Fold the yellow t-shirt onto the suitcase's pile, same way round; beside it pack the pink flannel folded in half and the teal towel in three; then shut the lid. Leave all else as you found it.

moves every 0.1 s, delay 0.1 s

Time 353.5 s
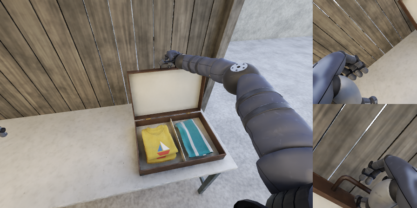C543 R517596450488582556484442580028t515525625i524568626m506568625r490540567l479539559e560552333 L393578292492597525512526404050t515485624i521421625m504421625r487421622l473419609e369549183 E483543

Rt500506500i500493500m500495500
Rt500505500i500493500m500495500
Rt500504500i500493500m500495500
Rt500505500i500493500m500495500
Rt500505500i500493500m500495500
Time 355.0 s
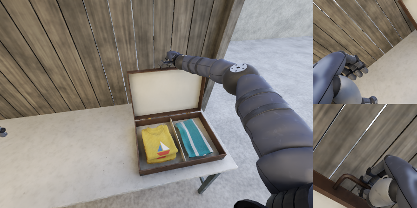C543 R517597449489582556484443580000t515542623i524550625m505548622r491540562l479540556e560553332 L393578292492597525512525404050t515485624i521421625m504421625r487421622l473419609e369549182 E483543

Rr500500497l500500498
Rm500490494l500500498
R500495498r499500497l500501498
R502497493
R503498487r500501498l500501498
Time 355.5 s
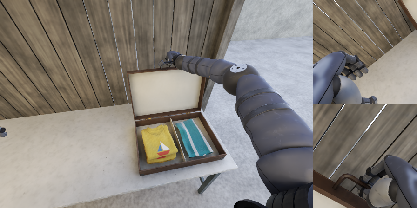C543 R517597448488582556484442580000t515543623i524550625m505548622r490540558l479540552e562553332 L393578292492597525512525404050t515485624i521421625m504421625r487421622l473419609e369549182 E483543

R504496481501500500500e526493495
R504495477
R505495474501500500500t504533481i494479489r499501499l500501499
R505496472502500500500
R505496469t504532482m500488493
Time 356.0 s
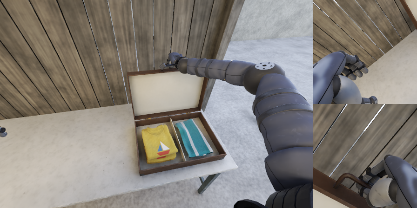C543 R520595435488580559485440578000t515543622i523550625m505548622r490542557l478542551e578551329 L393578292492597525512525404050t515485624i521421625m504421625r487421622l473419609e369549182 E483543

R506497468501499500500i494479489r500501499
R506498467501499500500e527497488
R507499466502500500500e526497487
R506500465
R506501466501499500500
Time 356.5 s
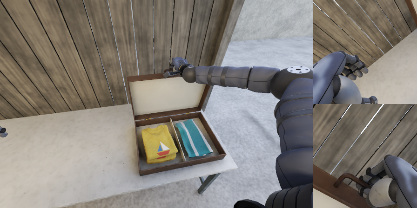C543 R523594417488578562486437577000t515543622i524549625m505546622r490542556l478542551e593551322 L393578292492597525512525404050t515485624i521421625m504421625r487421622l473419609e369549182 E483543

R506503467501499500500
R506504468502500500500
R505504469e516502488
R505505472501499500500e514502489
R504505475501499500500e512504490
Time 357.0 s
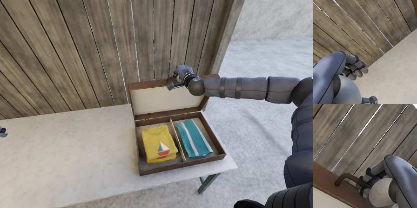C543 R526597401487576564486435574000t515543622i524549625m505546622r490542556l478542551e603553315 L393578292492597525512525404050t515485624i521421625m504421625r487421622l473419609e369549182 E483543

R504505477501500500500e510503491
R504505480
R503504484501500499500
R501502491
Rt503532482m500490493
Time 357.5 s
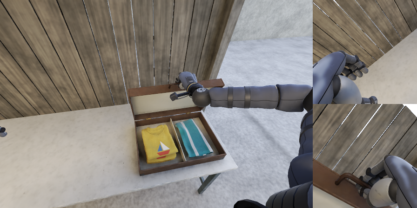C543 R528599393487575565486433573000t515543622i524549625m505546622r490542556l478542551e608555311 L393578292492597525512526404050t515485624i521421625m504421625r487421622l473419609e369549182 E483543

R500500499
hold
R500500498
R501502493
R502504486
R503506482501499500500
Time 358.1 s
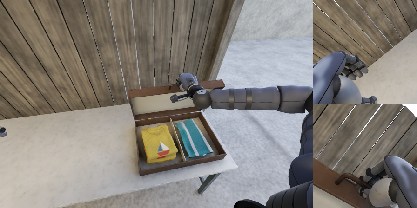C543 R529600390487575565486434573000t515543622i524549625m505546621r490542556l478542551e609555310 L393578292492597525512526404050t515485624i521421625m504421625r487421622l473419609e369549182 E483543

R503507480
R504509479501500500500
R504510478502500500500
R504511476e506503493
R504513475501500500500t502532483e507502493
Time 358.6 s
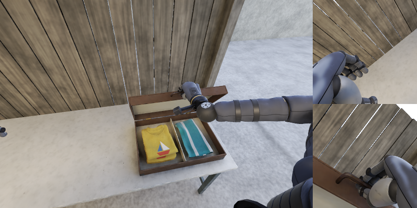C543 R531606377487573567486431571000t515543622i524549625m505545621r490542556l478542551e613558306 L393578292492597525512526404050t515485624i521421625m504421625r487421622l473419609e369549182 E483543

R505514474502500500500
R505516473
R505518472501500500500i493480489
R505520472502500500500i493479489
R505521472
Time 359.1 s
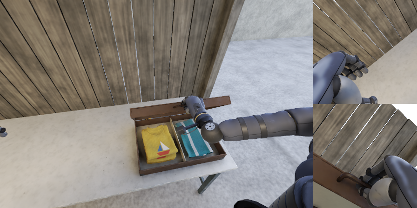C543 R534614364486570570487429569000t515543623i524549625m505545621r490542556l478542551e616563302 L393578292492597525512526404050t515485624i521421625m504421625r487421622l473419609e369549183 E483543

R505523472502499499500e499509499
R505525473502499500500
R505526474502500500500
R505528474e496520498
R504529475502500500500e496522498
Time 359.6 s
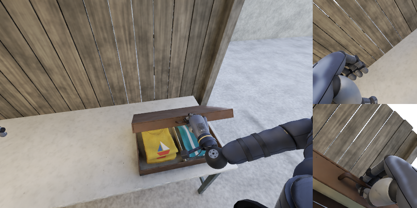C543 R537630348486567572487426566000t515543623i524549625m505545621r490542556l478542551e615570301 L393578292492597525512526404050t515485624i521421625m504421625r487421622l473419609e369549182 E483543

R504529476502500500500e493521501
R504530478502500500500e491521502
R503530480502500500500e493524497
R503530481e492525495
R503531482501499500500e492524495
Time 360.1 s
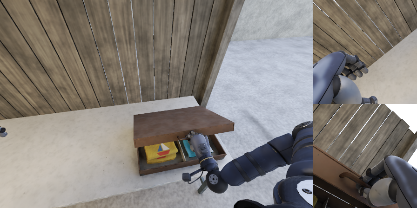C543 R539645338485565575488424563000t515543623i524549625m505545621r490542556l478542551e610583301 L393578292492597525512526404050t515485624i521421625m504421625r487421622l473419609e369549182 E483543

R503531483502499500500e493525492
R503530485502500499500e492524492
R502529487
R502527488501500500500
R502526490502500500500e492521490
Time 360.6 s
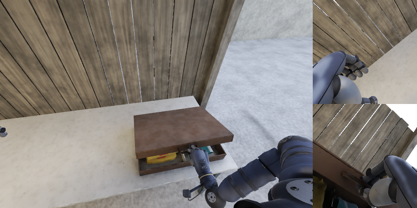C543 R540663330485561577488421560000t515544623i524549625m505545621r490542556l478542551e605596297 L393578292492597525512525404050t515485624i521421625m504421625r487421622l473419609e369549182 E483543

R501525491e493520489
R501524492501500500500t502531483
R501522493
R501520494501500500500
R501518495
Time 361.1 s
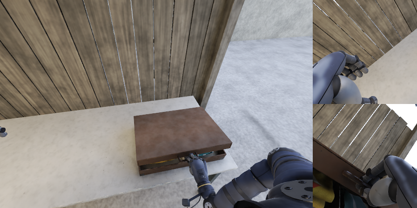C543 R541674327484560579489420559000t515544623i524548625m505545621r490542556l478542551e600606293 L393578292492597525512525404050t515485624i521421625m504421625r487421622l473419609e369549182 E483543

R501515496
R500509497
hold
hold
Rt501531483
hold
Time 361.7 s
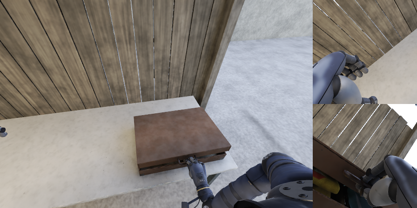C543 R541679326485560579489420559000t515544623i524548625m505545621r490542556l478542551e598609291 L393578292492597525512526404050t515485624i521421625m504421625r487421622l473419609e369549182 E483543

R500501499
R500503498501499500500
R500506498
R500508497
R500511497
R500512497501500499500
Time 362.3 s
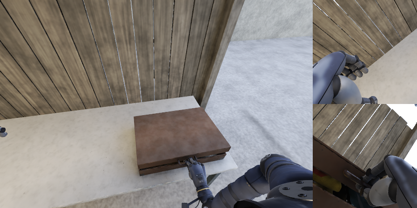C543 R541682326484559579489419558000t515544623i524548625m505545621r490542556l478542551e596611290 L393578292492597525512525404050t515485624i521421625m504421625r487421622l473419609e369549182 E483543

R500512497e489509498
R500512498
R500511498500500500500
R500510498t501530484
R500507498
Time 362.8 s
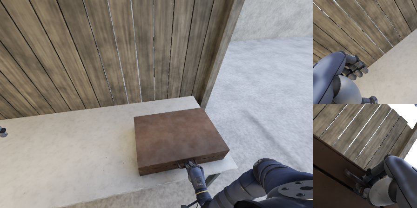C543 R541689325484558580489418556000t515544623i524548625m505545621r490542556l478542551e591616288 L393578292492597525512525404050t515485624i521421625m504421625r487421622l473419609e369549182 E483543

R500505498500500500500i493478488
R500505498
Rt501528485
Ri492477487
hold
R501504498500500499500t500521489i494482491m500492495
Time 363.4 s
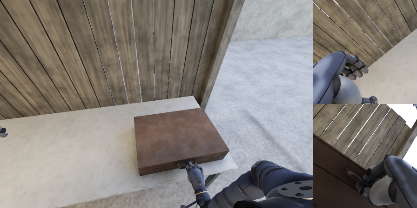C543 R541690326484557581490418556000t515545623i524549625m505546621r490542556l478542551e591616288 L393578292492597525512526404050t515485624i521421625m504421625r487421622l473419609e369549183 E483543

R500503498t500507497i498494498m500497499
R500501498t500499500i500501500m500501500
R500500498t500497500i500502500m500502500e505501495
R500499499t499497500i499502500m500503500e506501493
R500498498t499496500i499504500m500504500
R501498498t499486501i500514500m500515502r500500503l500499504
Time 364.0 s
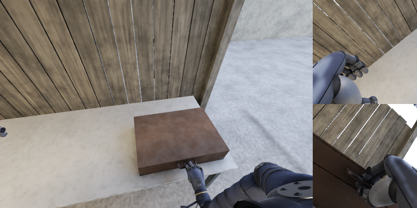C543 R541689325484557580489418556000t516542623i524554626m505549621r490542556l478542551e593616286 L393578292492597525512526404050t515485624i521421625m504421625r487421622l473419609e369549183 E483543

R501498498t499477502i500524500m501519503r500499504l500499503
R501498498t500471502i500522500m501528504r500498507l501498506
R501497497t500470500i499526499m501529502r500499504l500500503
R501496496t500478500i500527499m501526501r500501504l500500503
R501494494i499527498m500519500r500500502l500500502
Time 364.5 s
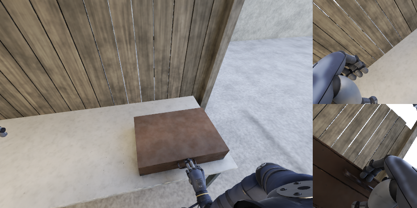C543 R542688323484557580489418556064t515505625i523582626m506584625r490541563l478540556e594616286 L393578292492597525512526404050t515485624i521421625m504421625r487421622l473419609e369549183 E483543

R501493493t500495500i500523498m500515500r500500502
R502492490t500498500i500509499m500507500
R503490486i500495501m501500500r500499501l501500501e512496490
R504488485i500491502m500497500r500499501e514495489
R505486485i500493501e514494490
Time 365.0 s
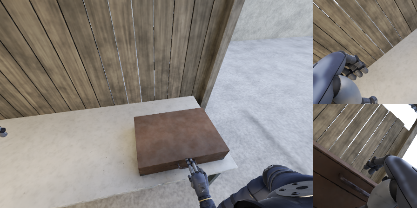C543 R543683317484557580489418556082t515499625i523597625m507596625r490540565l479540559e599614282 L393578292492597525512525404050t515485624i521421625m504421625r487421622l473419609e369549182 E483543

R506483485r500500501l500499501e516492490
R508481484m500499500e517490490
R509478483e519487488
R509476483499500500500e520485489
R511474484497500500500
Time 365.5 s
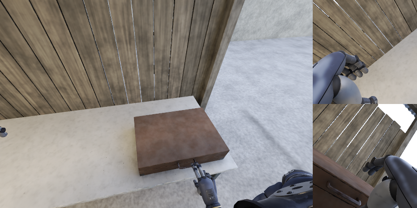C543 R548672308485558580489419557080t515499625i523594625m506594625r490540566l479539560e609608277 L393578292492597525512526404050t515485624i521421625m504421625r487421622l473419609e369549182 E483543

R512473486495500499500
R513473488494500499500
R514474489494500499500
R515475490494499499500
R514477492495499499500
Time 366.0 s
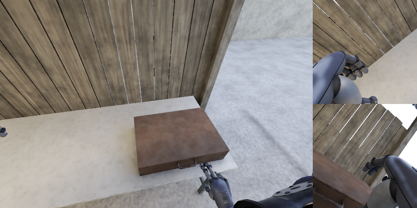C543 R555658301486567573487426566080t515499625i523594625m506594625r490540566l479539560e620593276 L393578292492597525512526404050t515485624i521421625m504421625r487421622l473419609e369549182 E483543

R513479494496500499500
R511483496497500500500
R507490498498500500500
hold
hold
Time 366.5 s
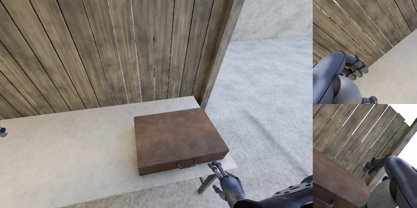C543 R560651299486571569486429570080t515499625i523594625m506594625r490540566l479539560e625583276 L393578292492597525512526404050t515485624i521421625m504421625r487421622l473419609e369549183 E483543

hold
hold
hold
hold
hold
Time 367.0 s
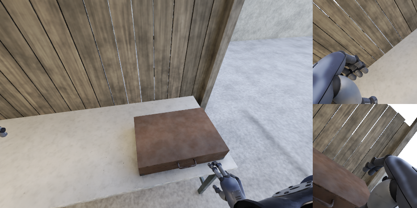C543 R560651299486571569486429569080t515499625i523594625m506594625r490540566l479539560e625583276 L393578292492597525512526404050t515485624i521421625m504421625r487421622l473419609e369549183 E483543

hold
hold
